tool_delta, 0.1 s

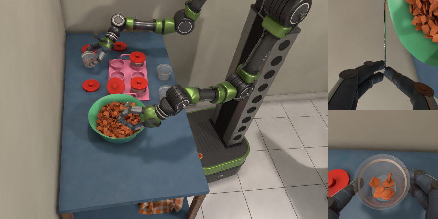R -281 991 1196, -71 64 -28, -36 1 93, 63, tips 0 -42 145, 12 40 147, -12 37 147. L -69 880 715, -98 21 -2, 20 89 -40, 0, tips 0 9 144, 12 -5 146, -12 -5 145. Base. Camera 1839, 8 75 66, 99 -11 0

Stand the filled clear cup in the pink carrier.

R480501517499500500485t500507500i500494500m500494500 L500500500500500500500t500475486i500522486m500523486
